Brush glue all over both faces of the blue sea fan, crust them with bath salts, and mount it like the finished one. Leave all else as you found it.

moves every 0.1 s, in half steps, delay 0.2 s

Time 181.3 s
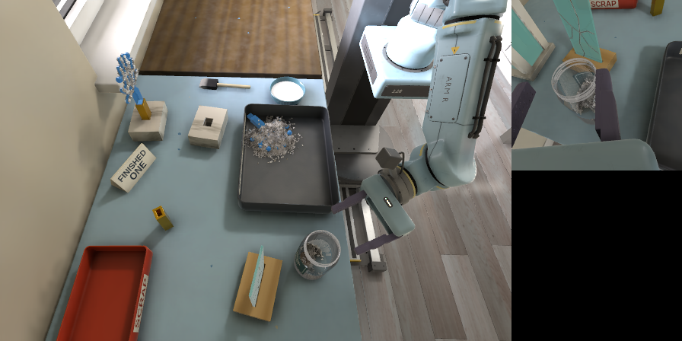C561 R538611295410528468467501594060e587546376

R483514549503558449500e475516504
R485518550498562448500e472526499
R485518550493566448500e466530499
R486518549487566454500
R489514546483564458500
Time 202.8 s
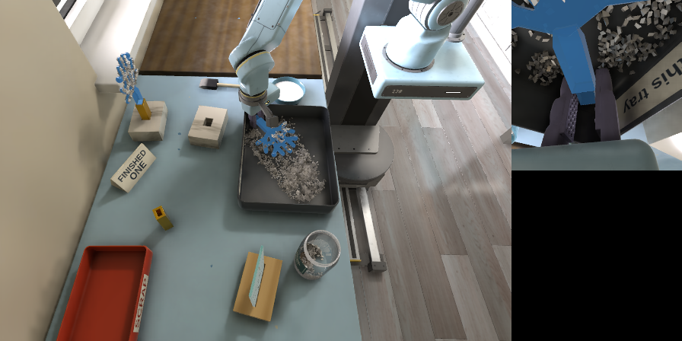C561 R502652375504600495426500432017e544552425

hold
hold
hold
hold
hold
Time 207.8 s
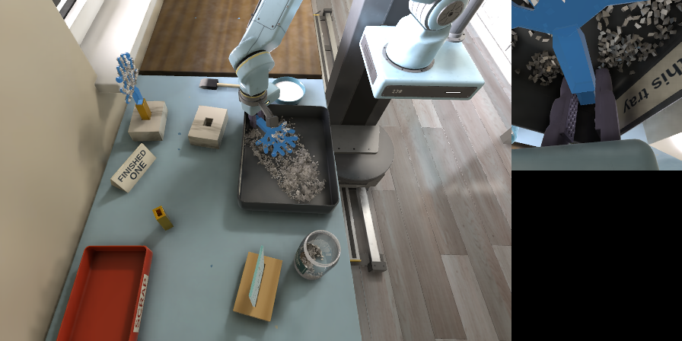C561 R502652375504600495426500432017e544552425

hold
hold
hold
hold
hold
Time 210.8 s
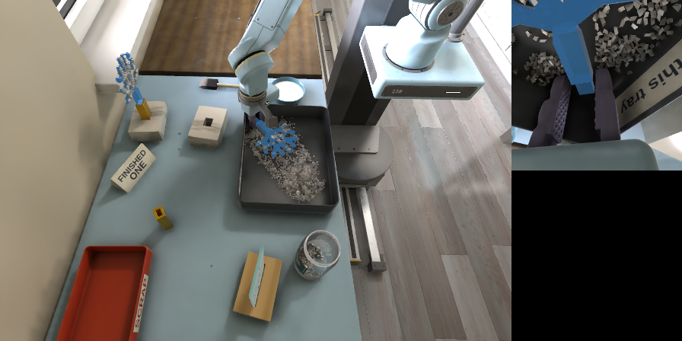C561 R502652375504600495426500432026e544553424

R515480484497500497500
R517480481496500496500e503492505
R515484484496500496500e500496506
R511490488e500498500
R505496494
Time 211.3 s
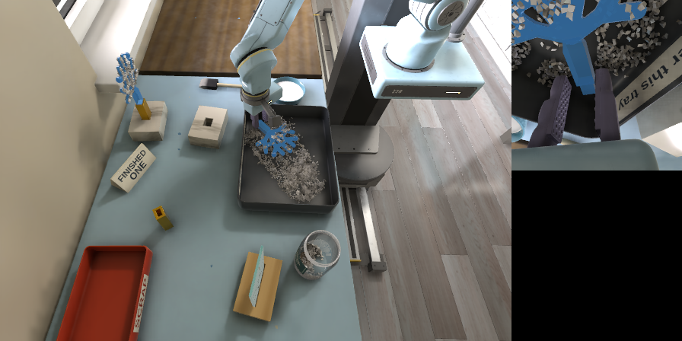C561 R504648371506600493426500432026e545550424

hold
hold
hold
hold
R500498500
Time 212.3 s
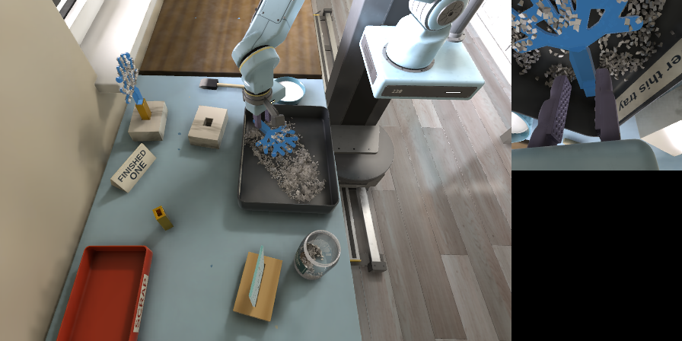C561 R505647370507600493426500432026e546550424

hold
hold
hold
R500504500
R499508499
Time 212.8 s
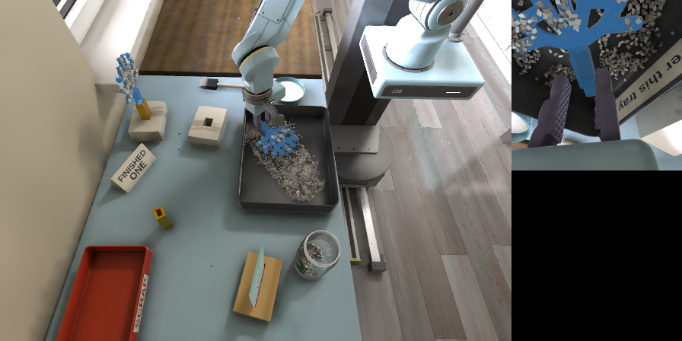C561 R505647370507600493426500432026e546550424

R500514497
R503518497500502500497
R506516500
R504510501
R503504503
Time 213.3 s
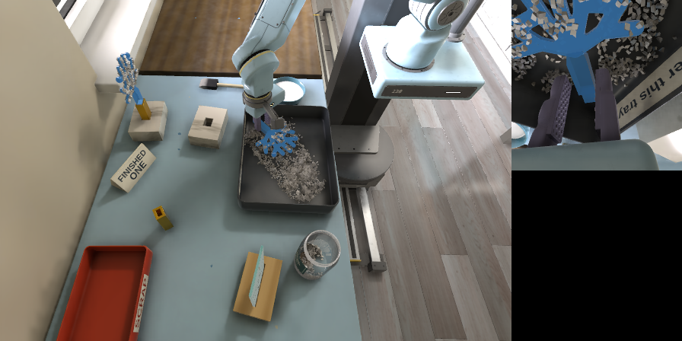C561 R506650369506600493426500433023e545552423

R501502501
hold
R500500500500500500489
hold
hold
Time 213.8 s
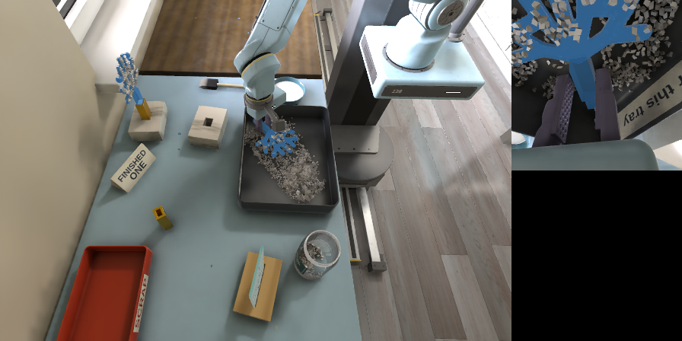C561 R506651370506600493426500433023e545552423

hold
hold
R500500500500500500493
R499500501
R496500504
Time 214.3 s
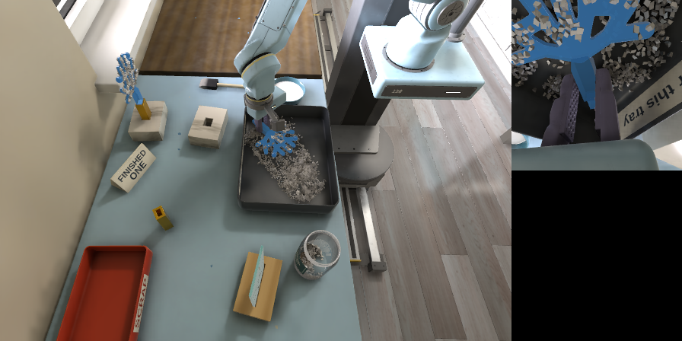C561 R506651370506600493426500433017e545552423

R495500509
R492500512
R489500512
R488500513500498500500
R491500513
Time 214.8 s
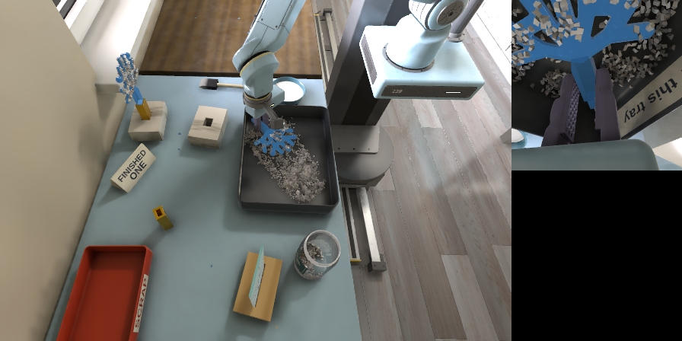C561 R505651372506600493426500433017e544552425

R492500512
R495500506
hold
hold
hold
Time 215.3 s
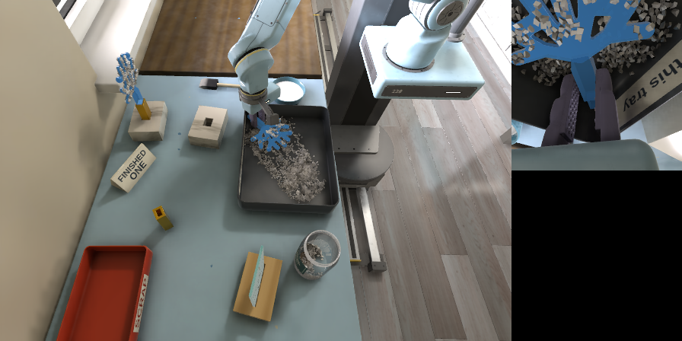C561 R503651374507600493426500432017e544552426

hold
hold
hold
R500500500500500500510
R500500500500500500505
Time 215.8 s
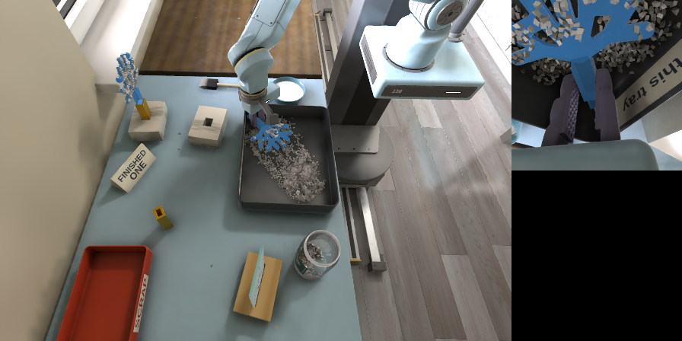C561 R503651374506600493427500432017e544552426

hold
hold
hold
R499500499
hold
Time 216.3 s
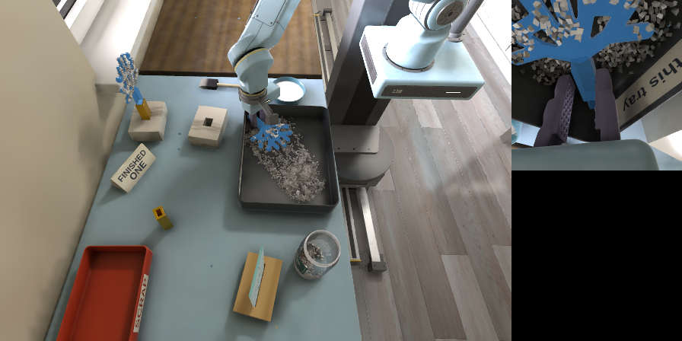C561 R503651374506600493427500432022e544552426

R497500497
R497496497
R499488499
R500472500
R500456500
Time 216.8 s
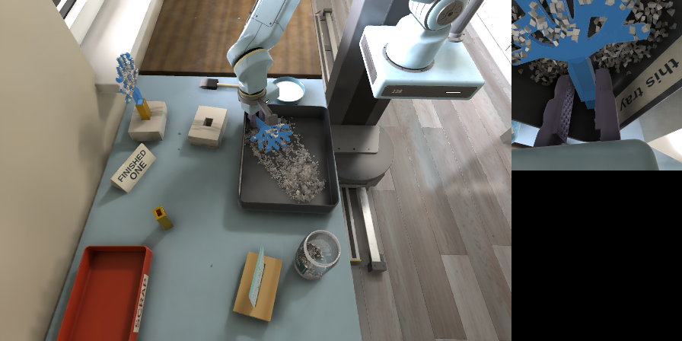C561 R502651374507600493427500432022e544552426

R499446504499504499500
R496440507497512497500e514472523
R495446514493526496503
R493458520488540492500
R492468527484550491500
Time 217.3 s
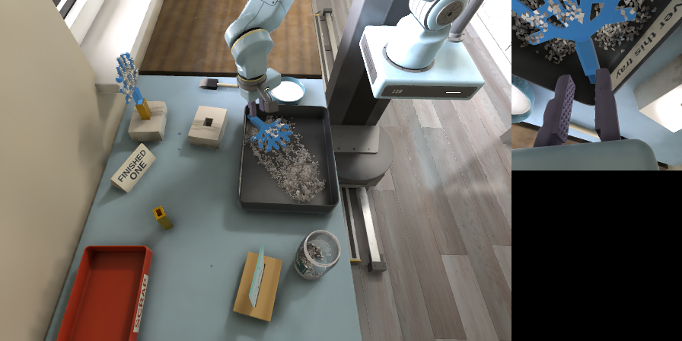C561 R502639374507599491424500435022e547546429

R486476533480560493500
R485482538478566494500
R484486536479566497500
R484486536477568498500e520474550
R482488538477568501500e523474547
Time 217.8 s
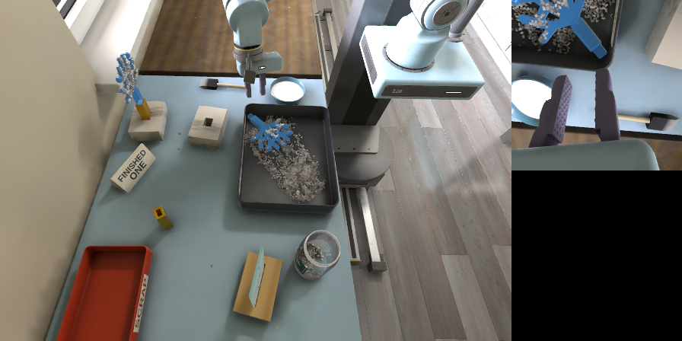C561 R499630382505596473402499480025e550539440

R481492539478566504500
R482496538479566508500
R481500542479568511500
R480502544481568515500
R480506544484566515500
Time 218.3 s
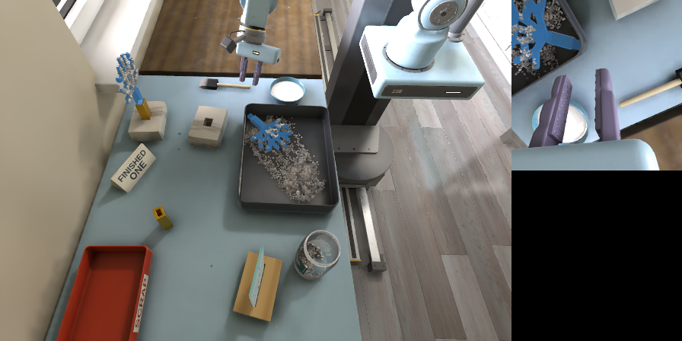C561 R493628393476587457412499548025e558531451

R480508544487568518500
R480510544488568519500
R480512546491568522500e501500463
R482516548493564523500e493508454
R484520542497560521500e486516450
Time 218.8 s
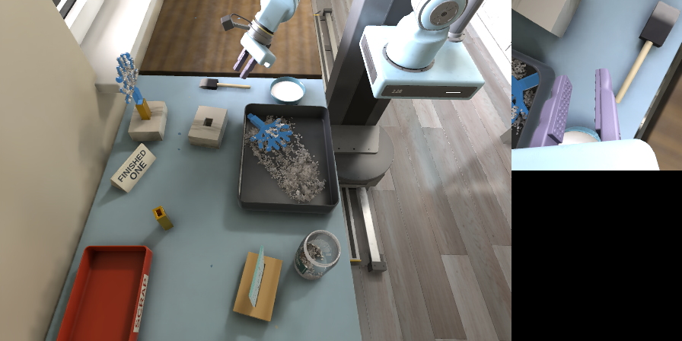C561 R488630406439575473459499591025e561528447

R487524536500552518500e480522453
R492528527501538514500e478526462
R494524516499524510500e479524479
R498518506e483518495
R499512501501504501500e489512503
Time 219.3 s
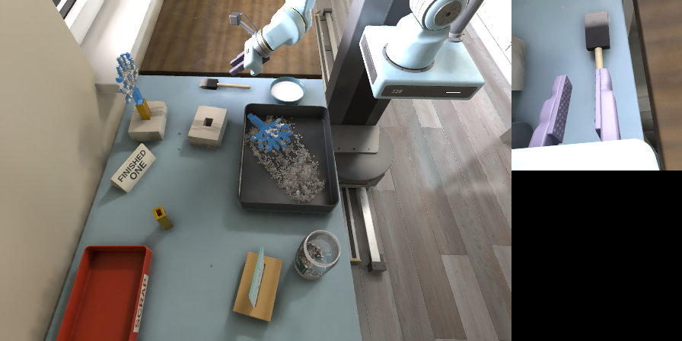C561 R484635416423564503503500600025e557533438

Re493506502
hold
hold
hold
R494508500
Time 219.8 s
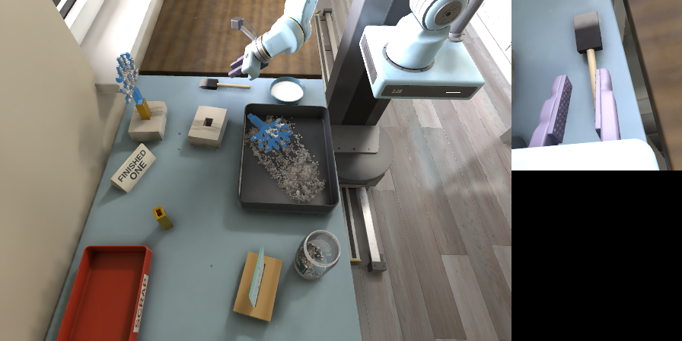C561 R484638416422562507509500600025e554535437

R489516501
R480528501e474528511
R477536501e466538520
R476540503e466540518
R480538501
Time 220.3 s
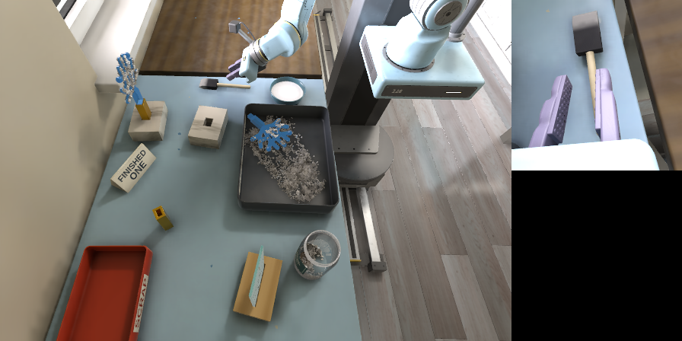C561 R481642416422562507509499600025e549541439

R486530498
R491522498499502501493e482524511
R496516496
R497510497500500500492
R500506494
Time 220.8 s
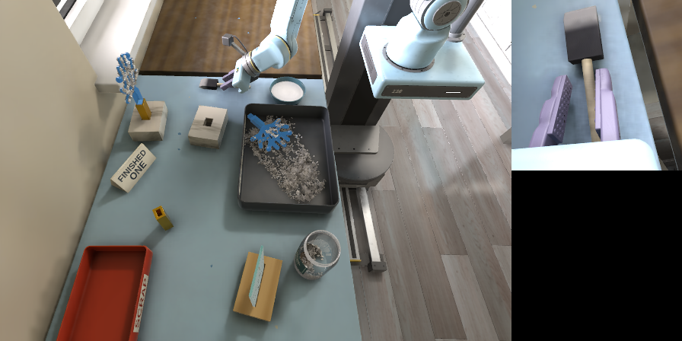C561 R477650416422562508509500600025e544548441

R501502496500500500483
R500500497
hold
hold
hold
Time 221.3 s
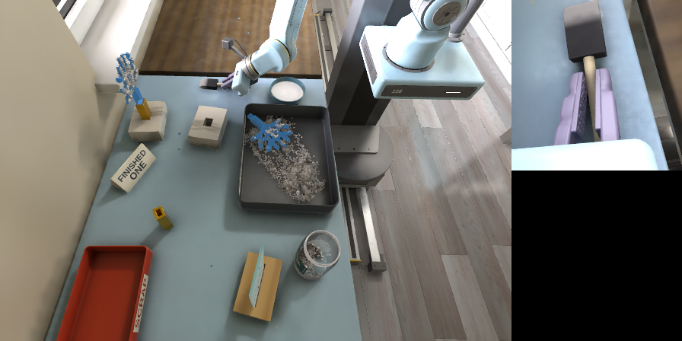C561 R477652415422562508510500600009e543549441

R500494500
R500488500500500497500
R503478500500498497500
R508468500498494496500
R524458500500482492500
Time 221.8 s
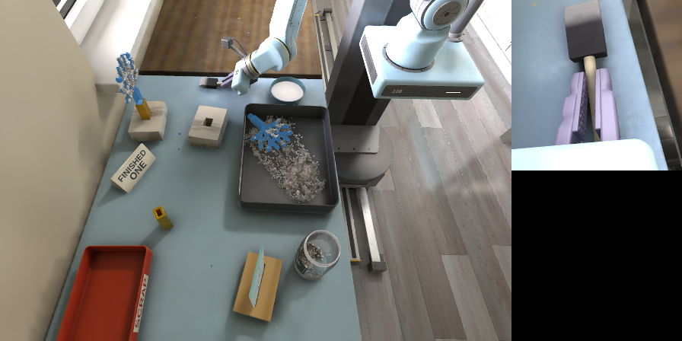C561 R477650415422563507509500600009e544547441

R543452500502468489500
R564454501502452486500
R582458501503438481500
R598464501507428477500
R608472502513422474500
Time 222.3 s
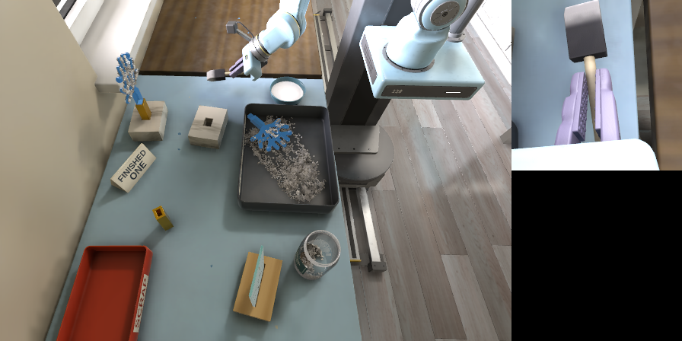C561 R488639415430570487480499598009e557532454

R609482504518422473500
R608492508522422472500
R600502508525430474500
R586510509526438477500
R563518505522454482500
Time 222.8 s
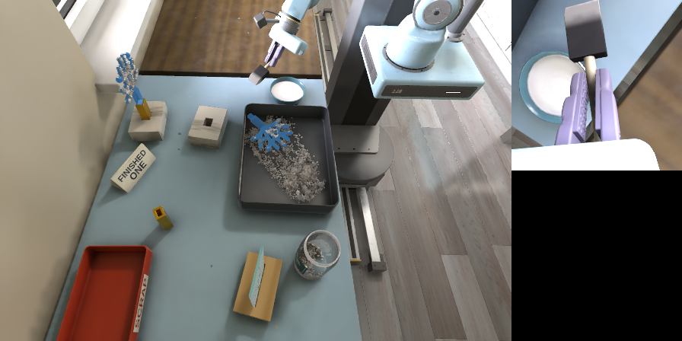C561 R517633417469587463421497561009e570523467

R544524505516470488500
R523528502511484494500
R508528500508494497500
R499524499
R499518499
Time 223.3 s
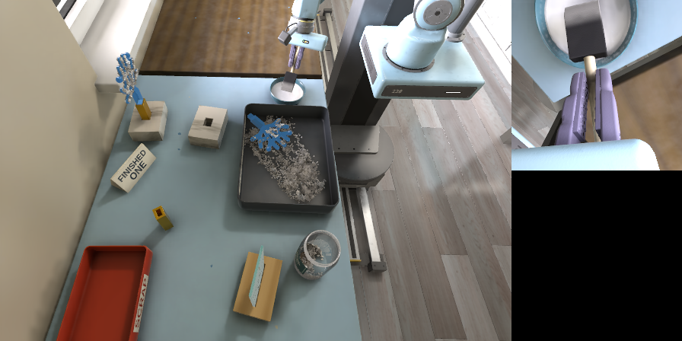C561 R529639418489595470406500533009e569523461

R500510500
R500504500501500499500
R500502500
R500500500500500500500
hold
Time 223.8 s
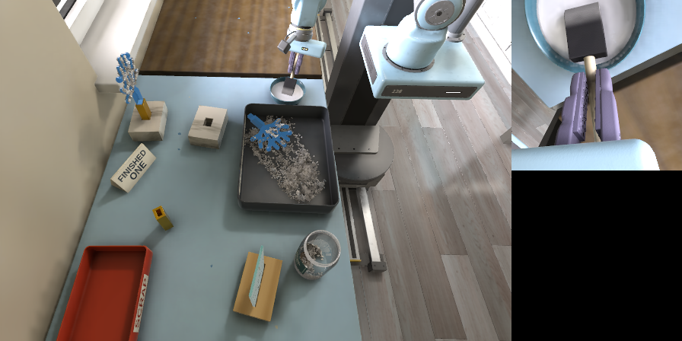C561 R529642418490596472406500533009e567524460

R500500500
hold
hold
R500494500
R500488500
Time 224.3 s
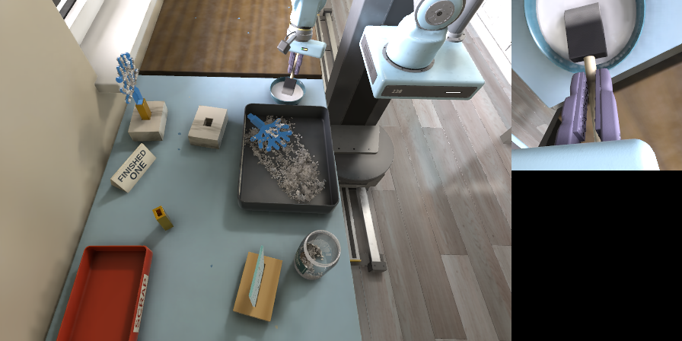C561 R529642418490596472406500533009e567524460

R500478500
R501470496499498501500
R505460483499496501500
R508452470500494500500e531480495
R511454448499488499500e525482484
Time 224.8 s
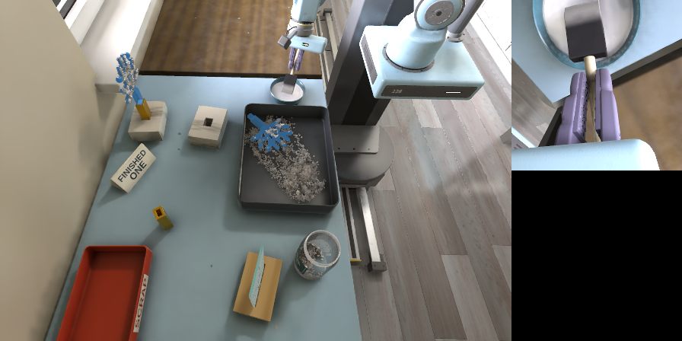C561 R529637417490595471405500532009e572520460

R516462431499484499500e517486469
R520474411500482500500e506494457
R521486404500480500500
R524498398500478500500
R524506398500478500500
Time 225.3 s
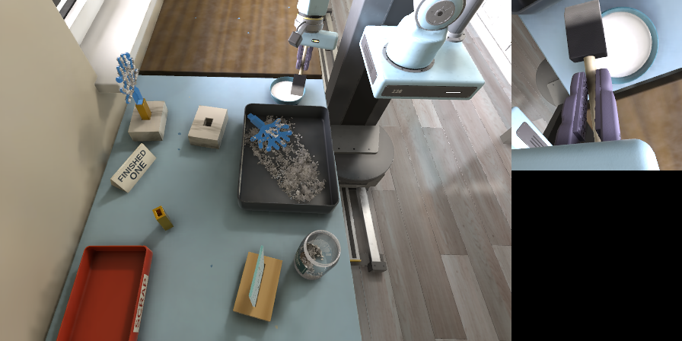C561 R534627399494595470402500520009e575518451

R523516402499480501500
R520524411499480501500
R517530430500484500500e469526454
R512530447500488500500
R508526467
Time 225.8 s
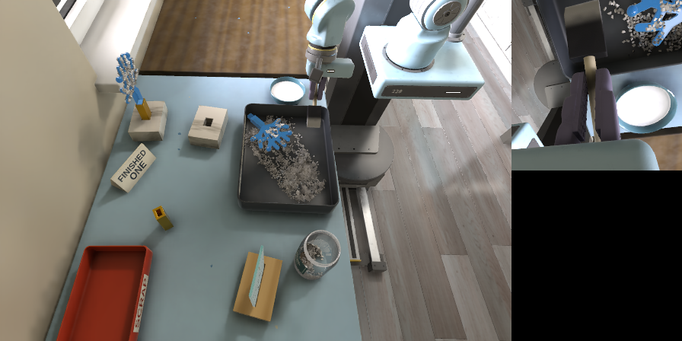C561 R540631374500595470400500500009e569523435

R506520481500496500500
R502520494
R499524499
R500528500503500500500
R500530500506500500500
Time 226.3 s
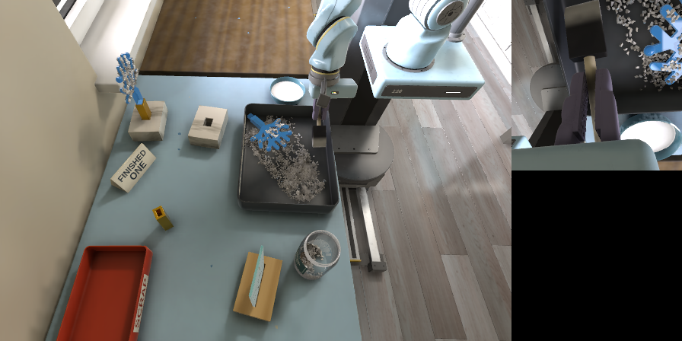C561 R542636367501595470400500495009e566526430

R500524500507500501500
R500514503
R502506507503500500500
R501504514
R499502516503500500500
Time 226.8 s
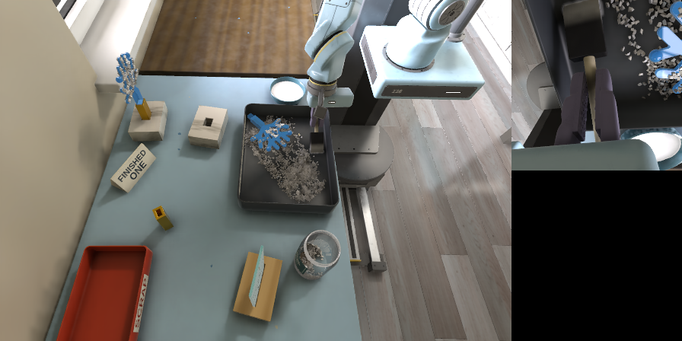C561 R542643367501596473400500495009e564529425

R499500516503500500500
R499500516503500500500
R498500517503500500500
R499500516503500500500
R499500516
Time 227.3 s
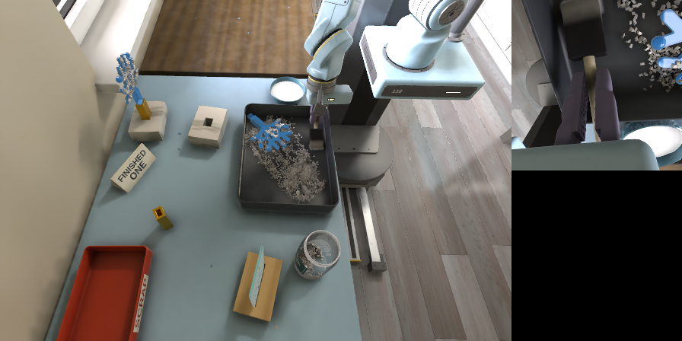C561 R542643372501597476400500496009e564528426

R499500516501500501500
R498498514
R500498508503500500500
R500498503
R500492497500500500500
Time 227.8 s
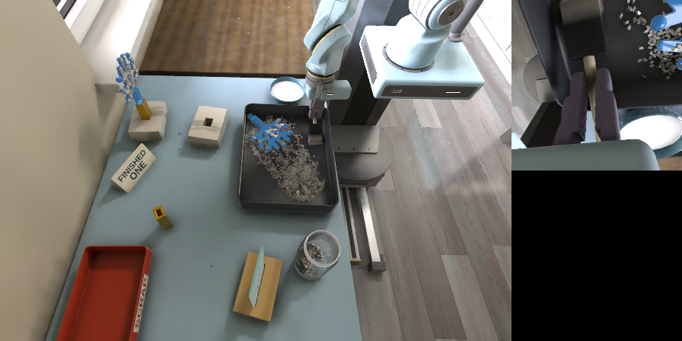C561 R541643376501597477400500496008e565527428

R500482497497500500500
R501464499
R500450500496500499500e520478534
R498442506496498499500e522476541
R490440520497496500500e527476542
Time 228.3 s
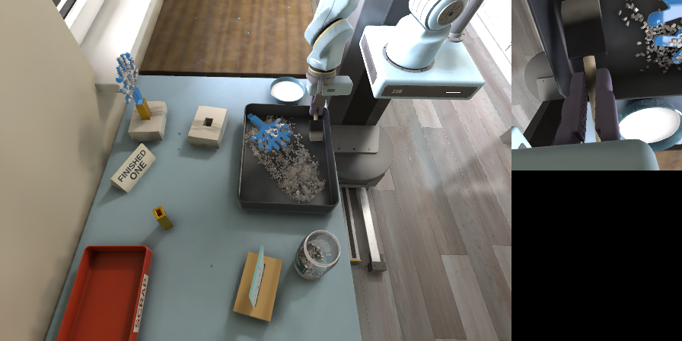C561 R542637375501597476400500495008e569524432

R481450539501492501500e521480546
R470464561504488501500
R458480583503482500500
R453494598503478500500
R451508603503478500500e480514565
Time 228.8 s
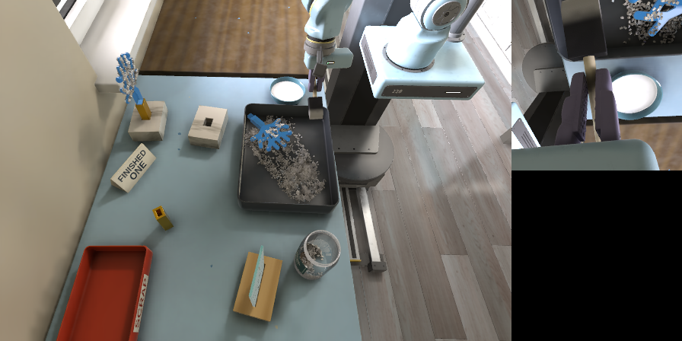C561 R536624386502597477401499488008e573519445

R453516598503480500500e477520562
R458530589504484501500e472524550
R467544570504488501500
R480552546
R489550528503498500500
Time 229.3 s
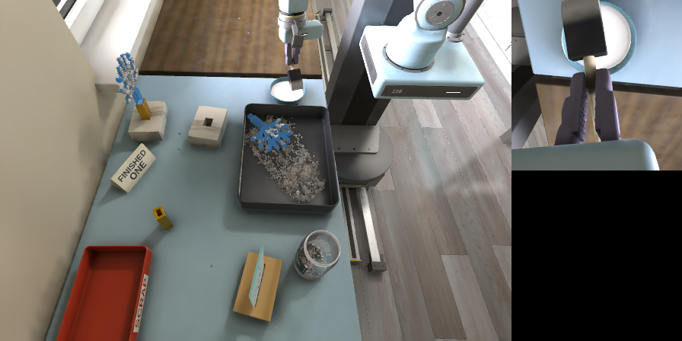C561 R525628410506598480404500471008e568523459

R495542514
R498536506501500501500
R500526503
R501518499
R500510500
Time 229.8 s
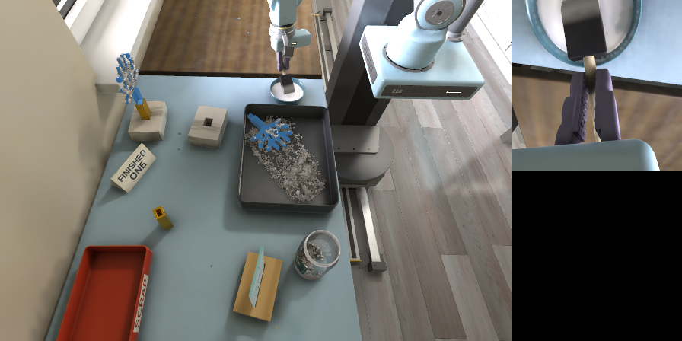C561 R521641417506598482405500468008e560530461

R500504500
hold
hold
hold
R500494500
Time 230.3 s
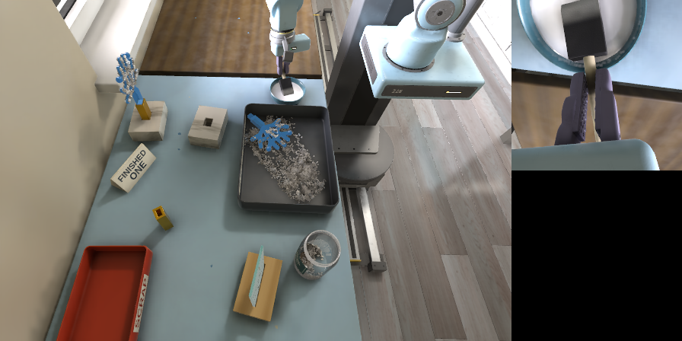C561 R521643417506598482405500468008e559531460

R500488500
R499478499
R498468496499500499500e515490510
R496458486499498499500
R494454471497494500500
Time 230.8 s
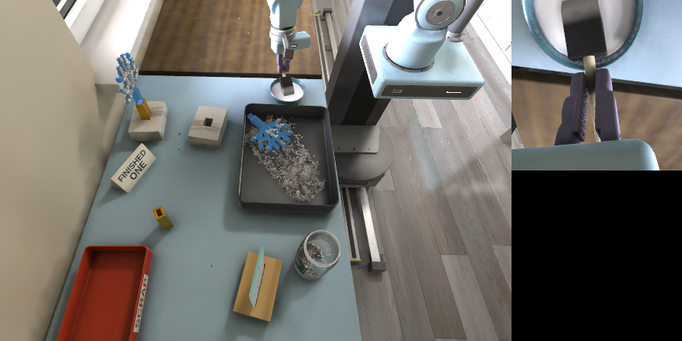C561 R521640417506598482405500468008e561529460

R488454447497490500500
R485462430500486500500
R482474412500484500500e479512454
R481486401500482500500e469524451
R480496396500480500500e463532443
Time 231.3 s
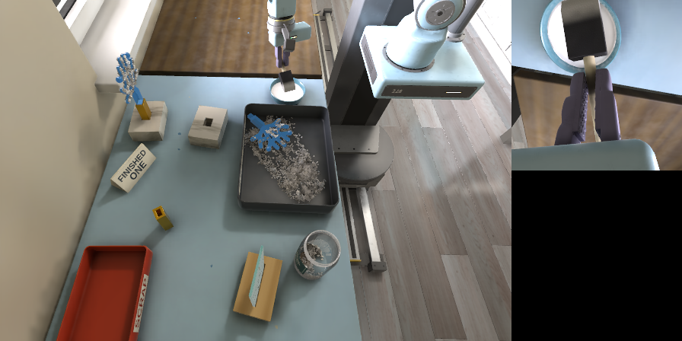C561 R519628404508598481408500460008e562528454

R481506395500480500500e461538436
R481514398500482500500e459544434
R480520405500484500500e464548436
R484524422499486501500e470544444
R489526440499488501500e478538456
